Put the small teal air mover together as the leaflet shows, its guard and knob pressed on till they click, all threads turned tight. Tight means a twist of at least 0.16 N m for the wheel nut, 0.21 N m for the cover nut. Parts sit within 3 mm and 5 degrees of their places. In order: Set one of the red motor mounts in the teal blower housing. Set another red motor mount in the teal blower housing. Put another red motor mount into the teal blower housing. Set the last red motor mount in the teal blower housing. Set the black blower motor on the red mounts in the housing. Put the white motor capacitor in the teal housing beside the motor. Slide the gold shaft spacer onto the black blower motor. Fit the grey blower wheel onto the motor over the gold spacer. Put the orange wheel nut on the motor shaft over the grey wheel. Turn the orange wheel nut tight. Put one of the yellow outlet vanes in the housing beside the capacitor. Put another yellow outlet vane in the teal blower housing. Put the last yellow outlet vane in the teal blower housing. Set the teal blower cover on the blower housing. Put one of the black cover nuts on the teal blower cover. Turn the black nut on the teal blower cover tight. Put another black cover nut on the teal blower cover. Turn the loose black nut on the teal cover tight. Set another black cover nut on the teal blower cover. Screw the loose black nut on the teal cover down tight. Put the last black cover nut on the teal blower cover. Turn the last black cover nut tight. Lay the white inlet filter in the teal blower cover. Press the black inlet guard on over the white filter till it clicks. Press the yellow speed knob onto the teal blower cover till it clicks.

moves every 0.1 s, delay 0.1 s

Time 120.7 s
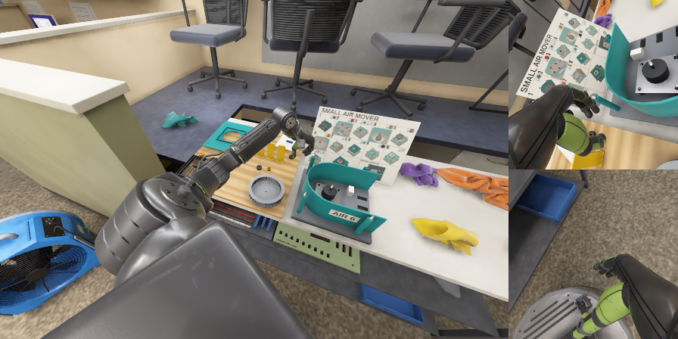C547 R562731200467569564583553485096t515488623i521606624m504606625r487607622l472604602e522622155 L543622392497599512406501465035t515478625i524428625m506428625r490460566l478461560e466601341 E550547

L452503521493483497500
L456508520494483497500
L463519516495486498500
L470530512496490499500
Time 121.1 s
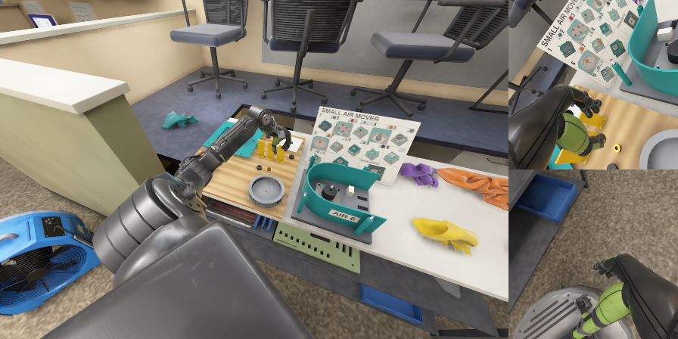C547 R562731200467569564583553485096t515488623i521606624m504606625r487607622l472604602e522622155 L523625400500600502418501443035t515478625i524428625m506428625r490460566l478461560e452600339 E550547

L481539507498495500500
L492544503
L499539500
L501529499
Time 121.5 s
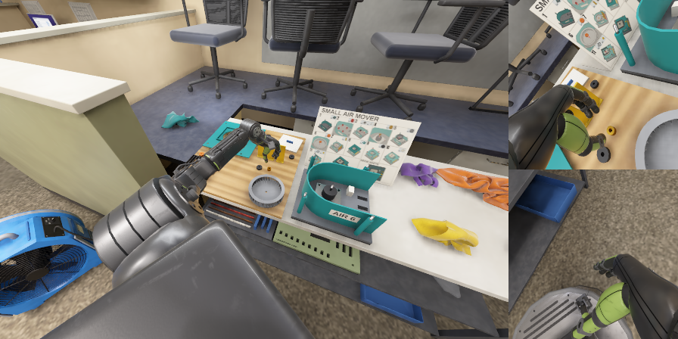C547 R562731200467570564583553485096t515488623i521606624m504606625r487607622l472604602e522622155 L517640403500600499422500438035t515478625i524428625m506428625r490460566l478461560e448604335 E550547

L501515499
hold
hold
L501499499
hold
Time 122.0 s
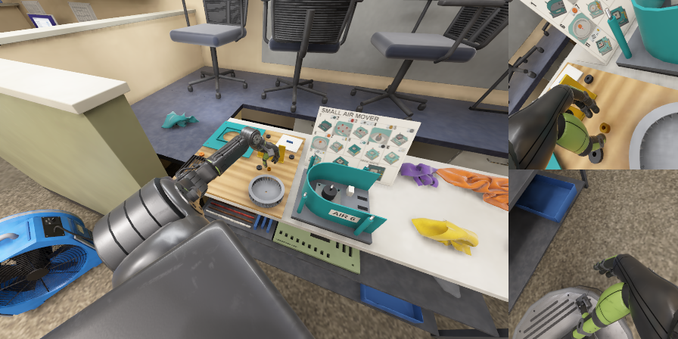C547 R562731200467569564583553485096t515488623i521606624m504606625r487607622l472604602e522622155 L516648403500600500422500438035t515478625i524428625m506428625r490460566l478461560e449606333 E550547

hold
hold
L502499499
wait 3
L500508501
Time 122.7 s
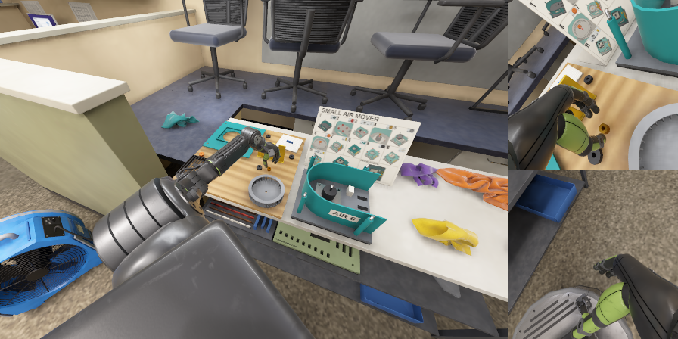C547 R562731200467569564583553485096t515488623i521606624m504606625r487607622l472604602e522622155 L517648403500600500422500438035t515478625i524428625m506428625r490460566l478461560e449607333 E550547

L499517503501499500500
L500520502
L500517501t500494500i500505500m500505500
L500512500
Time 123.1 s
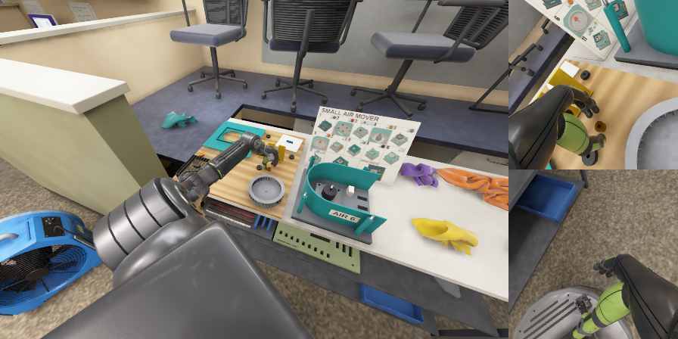C547 R562731200467570564583553485096t515488623i521606624m504606625r487607622l472604602e522622155 L517655404500600500422500437035t515478625i524428625m506428625r490460566l478461560e450608332 E550547

L500508500t500494500i500505500m500505500
Lt500495500i500505500m500505500
L501500499t500495500i500505500m500505500
Lt500495500i500505500m500505500
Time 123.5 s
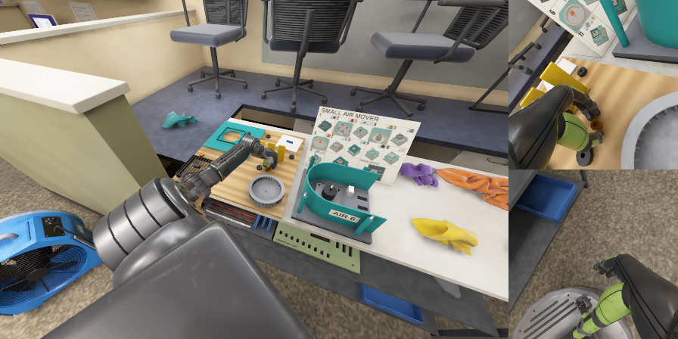C547 R562731200467569564583553485096t515488623i521606624m504606625r487607622l472604602e522622155 L516658404500600500422500437021t515471625i524435625m506435625r490460566l478461560e451609331 E550547

Lt500495500i500505500m500505500
Lt500494500i500505500m500505500
Lt500499500i500505500m500500499
Lt500499499i500506500m500499499
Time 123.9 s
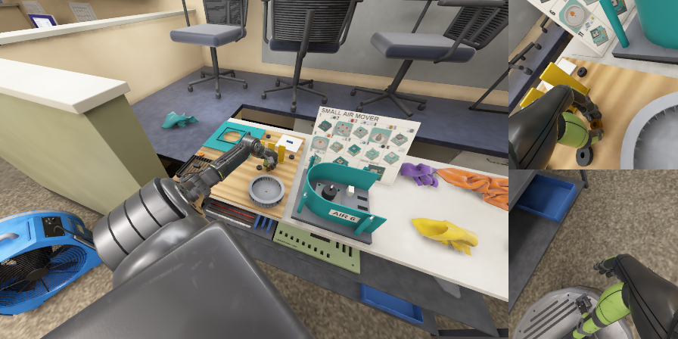C547 R562731200467569564583553485096t515488623i521606624m504606625r487607622l472604602e522622155 L517658404500600500422500437014t515468625i524440626m507439626r490460566l478461560e451609331 E550547

Lt500497499i500502500m500502499
Lt501491498i499502499m500505499
Lt501486496i499502498m499507498r500500497l501499497
L500495500t501485496i499503498
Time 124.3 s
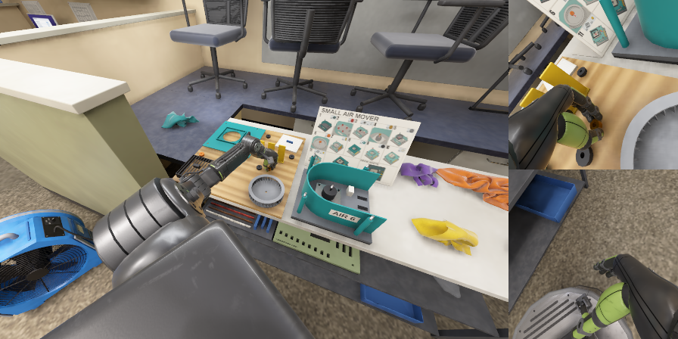C547 R562731200467569564583553485096t515488623i521606624m504606625r487607622l472604602e522622155 L517658404500600500422500437012t515468625i524443626m507439625r490460566l478461560e451609331 E550547

L500486500t501487496i499504498m499507497r500500497
L501473500m500508497r500500497l501499498
L502461499i499504499m500509497l501500498
L506454496500501500500r500500497l500500498
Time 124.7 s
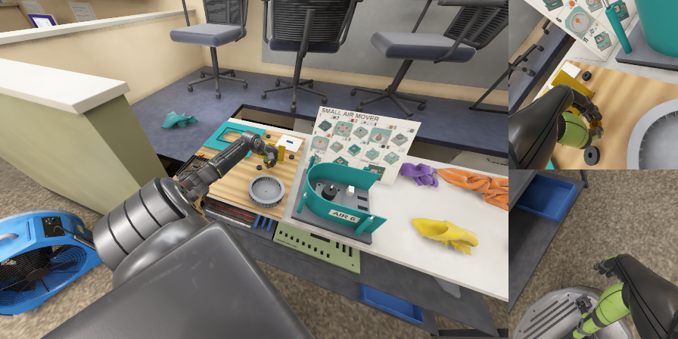C547 R562731200467570564583553485096t515488623i521606624m504606625r487607622l472604602e522622155 L517651404500600500422500437009t516465624i524444625m506438626r490460562l479460556e450608332 E550547

L514453490500502500500t500488497r500500497l500500498
L524460482500503500500m500509496l500500498
L534471475499506500500r500499497l500499498
L540480472499507500500t499487496l500499498
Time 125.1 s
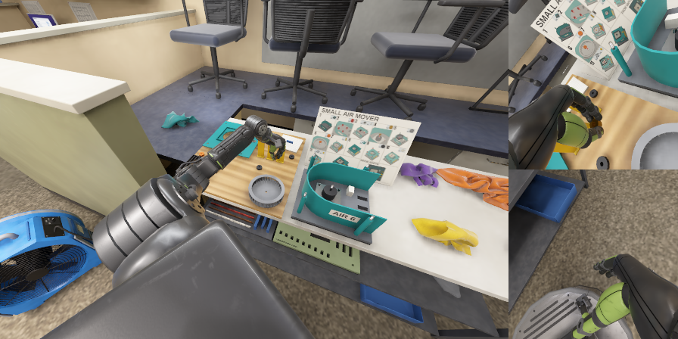C547 R562731200467570564583553485096t515488623i521606624m504606625r487607622l472604602e522622155 L524633399500600501420501440009t516465625i524444625m506438626r490460559l479460553e450604336 E550547

L542486470500507500500m500509496
L542489470500507500500r500499499l500499499
L542489469500507500500l500499499
L542488469500507500500
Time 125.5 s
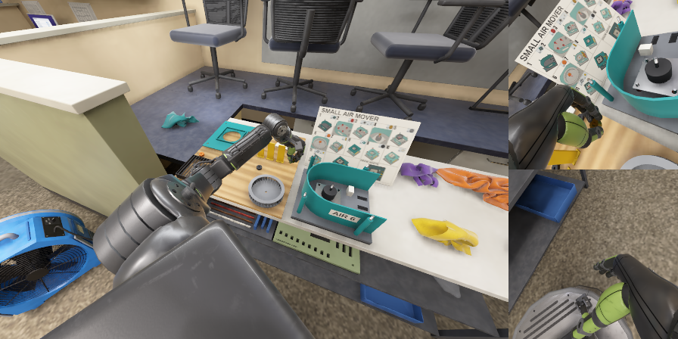C547 R562731200467569564583553485096t515488623i521606624m504606625r487607622l472604602e522622155 L541628386500600500414500449009t515465625i524444625m506438626r490459557l478459552e459604337 E550547

L542489469500507500500r500499499
L543489470500507499500
L542489470500507499500
L542490470500507500500
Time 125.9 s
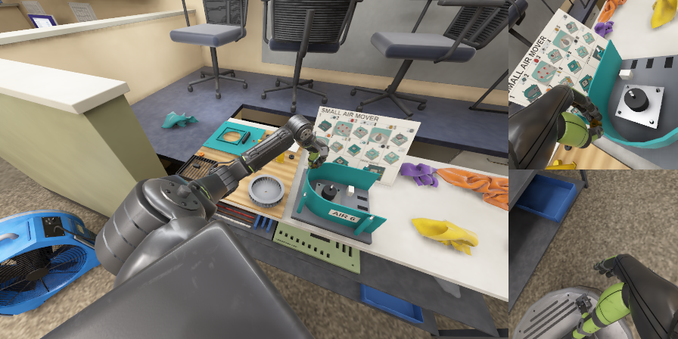C547 R562731200467569564583553485096t515488623i521606624m504606625r487607622l472604602e522622155 L559623374500600500409500458009t515465625i524444625m506438626r490458556l478458551e473605337 E550547

L541493469500508500500
L535504474500506500500
L524521482500504499500
L512530490
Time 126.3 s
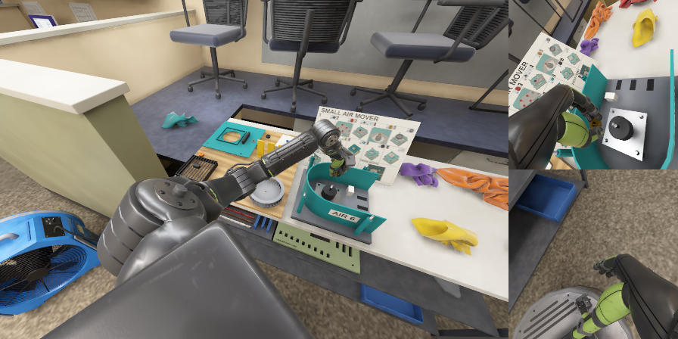C547 R562731200467569564583553485096t515488623i521606624m504606625r487607622l472604602e522622155 L575624362500600500406500466009t515465625i524444625m506438626r490458556l478458551e486604335 E550547

L503529496
L500518500
L499508500
hold
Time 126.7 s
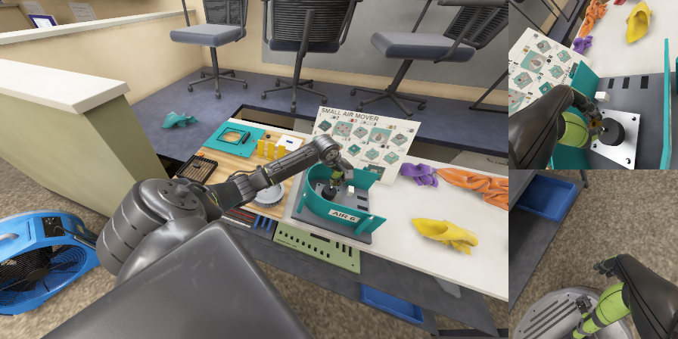C547 R562731200467569564583553485096t515488623i521606624m504606625r487607622l472604602e522622155 L578634361500600500405500467009t515465625i524444625m506438626r490458556l478458551e487608331 E550547

hold
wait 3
L498499500
hold
hold
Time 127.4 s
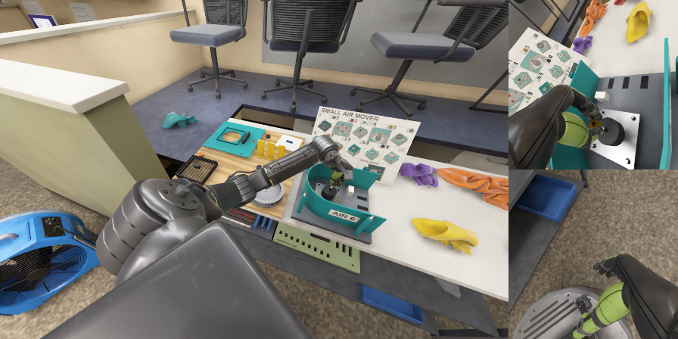C547 R562731200467569564583553485096t515488623i521606624m504606625r487607622l472604602e522622155 L577634361501600500405501467009t515465625i524444625m506438626r490458556l478458551e486608331 E550547

hold
L499499500501500501500
L499500501503500501500
L500501501
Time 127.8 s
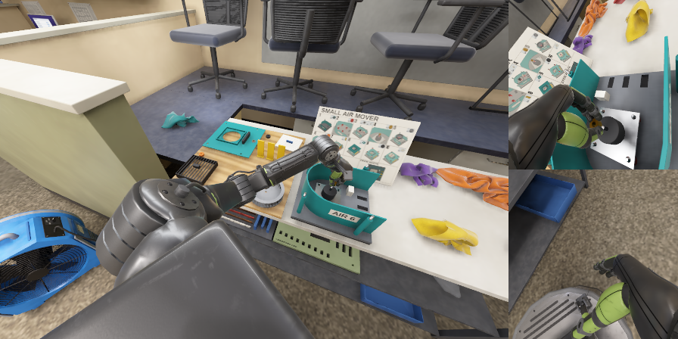C547 R562731200467569564583553485096t515488623i521606624m504606625r487607622l472604602e522622155 L577634361500600501405500467009t515465625i524444625m506438626r490458556l478458551e486608331 E550547

L500504500
L499505499501500500500
L499505499
L500504500
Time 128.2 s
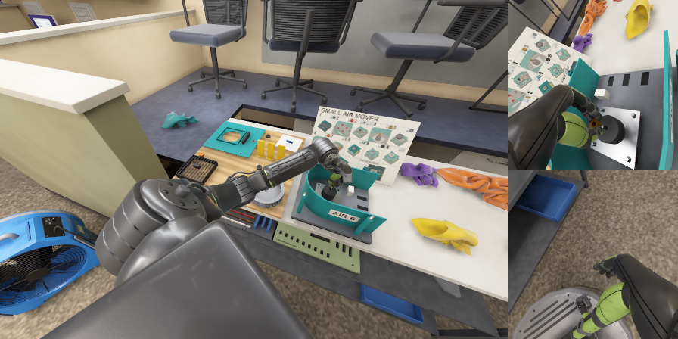C547 R562731200467569564583553485096t515488623i521606624m504606625r487607622l472604602e522622155 L577636361499600503405501467009t515465625i524444625m506438626r490458556l478458551e486609331 E550547

L500505500
L500505500
L499505500
L499505500t498487496i499502499m499510496r499499500
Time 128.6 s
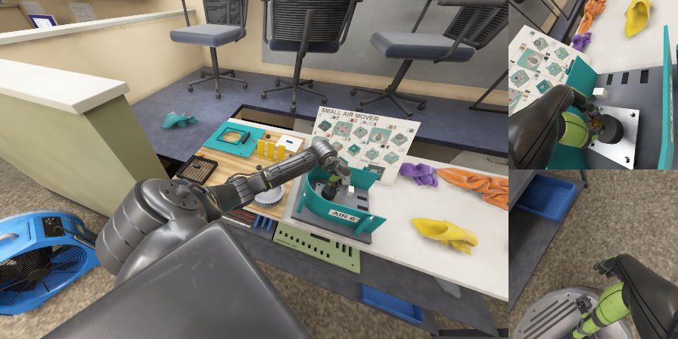C547 R562731200467569564583553485096t515488623i521606624m504606625r487607622l472604602e522622155 L577638361500600504405501467009t515465625i524444625m506438626r490458556l478458551e485609330 E550547

L499505500
L500505500
L500505500
L499505500
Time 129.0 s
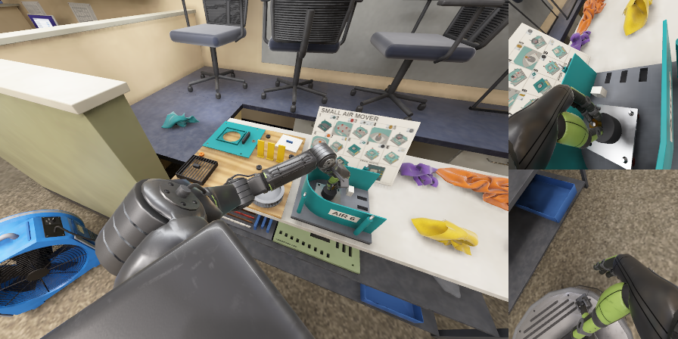C547 R562731200467569564583553485096t515488623i521606624m504606625r487607622l472604602e522622155 L577641361500600503405501467009t514465625i523444625m506438626r490457556l478458551e485610329 E550547

L499505500
L500505501
L500503501
L499502500
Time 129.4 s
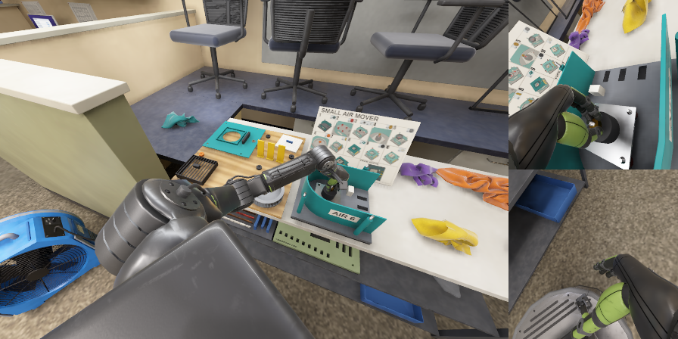C547 R562731200467569564583553485096t515488623i521606624m504606625r487607622l472604602e522622155 L577644361499600503405501467009t514465625i523444625m506438626r489457556l478458551e485611329 E550547

L499502500
L500502501
hold
L499499500
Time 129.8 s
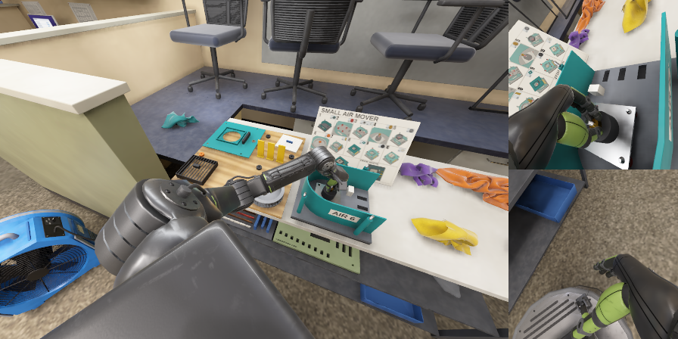C547 R562731200467569564583553485096t515488623i521606624m504606625r487607622l472604602e522622156 L577644361500600504405501467010t514465625i523444625m506438626r489457556l478458551e485611329 E550547

hold
hold
hold
hold
hold
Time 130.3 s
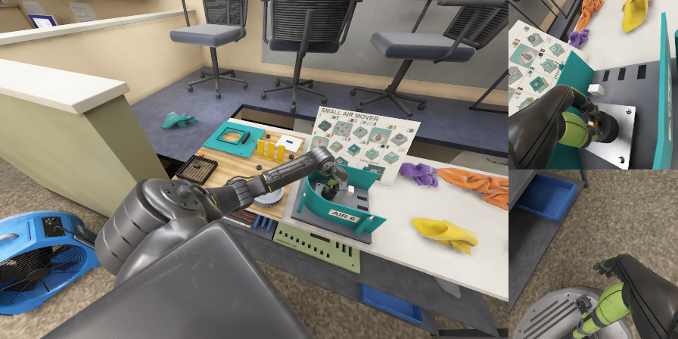C547 R562731200467569564583553485096t515488623i521606624m504606625r487607622l472604602e522622155 L577644361500600504405501467009t514465625i523444625m506438626r489457556l478458551e485611329 E550547

Lt499493498i500501500m500506498
Lt500499500i500501500m500501500
Lt500502500i500498500m500498500
Lt500504500i500496500m500496500
Lt500510499i500490500m500491499r500501502l500501501
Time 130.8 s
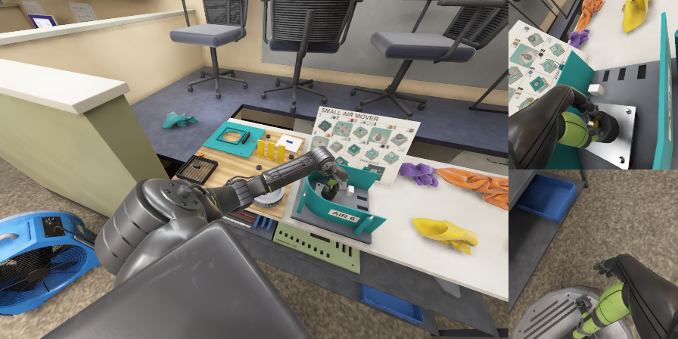C547 R562731200467569564583553485096t515488623i521606624m504606625r487607622l472604602e522622155 L577644361500600504405501467011t514466625i524443625m506437626r489457556l478458551e485611329 E550547

Lt500511499i500488500m500491499r500503503l501502503
Lt501508499i500492500m500497499r500502506l501502506
L500499500t501502500r500501505l500500504
L500495500m501503500l500501503
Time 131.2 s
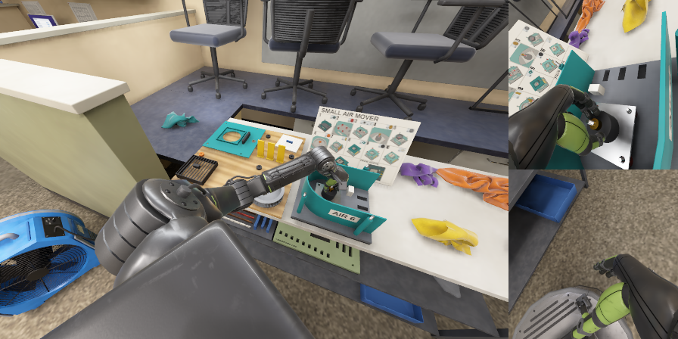C547 R562731200467569564583553485096t515488623i521606624m504606625r487607622l472604602e522622155 L577644361499600504405501467030t514476624i523433625m506429625r490459558l478460553e485611329 E550547

L500487500t500498500r500500502l500500502
L500476500r500500502
L500465500t500499500l501500502
L500457500r500500502
